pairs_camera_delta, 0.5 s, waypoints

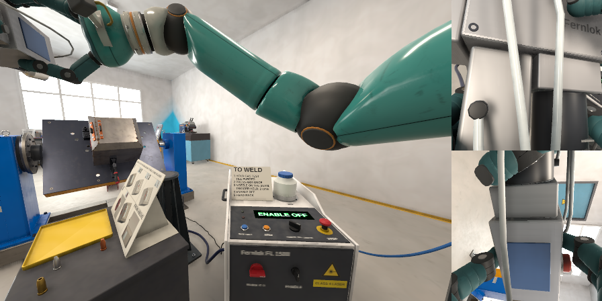R -305 -162 226, -94 25 -23, -19 -95 -24, 61, tips 0 -30 146, 12 39 149, -12 56 147. L -301 -125 144, 3 73 69, 86 -37 36, 71, tips 0 51 144, 12 -39 146, -12 -36 145. Base. Head -20 8. Camera 1084, 0 -99 -14

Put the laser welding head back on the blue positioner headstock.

R: position x=+2 y=-1 z=-2 rotation rx=+0.9 ry=+0.0 rz=-0.2 grip=-14 thumb thumb_x=+0 thumb_y=+12 thumb_z=-3 index index_x=+0 index_y=-17 index_z=-2 middle middle_x=+0 middle_y=+0 middle_z=+0 | L: position x=+2 y=-7 z=-6 rotation rx=-0.9 ry=-0.6 rz=+0.7 grip=-15 thumb thumb_x=+0 thumb_y=-28 thumb_z=-3 index index_x=+0 index_y=+23 index_z=-4 middle middle_x=+0 middle_y=+21 middle_z=-3 | base forward=+6 left=+10 turn_left=+0.3
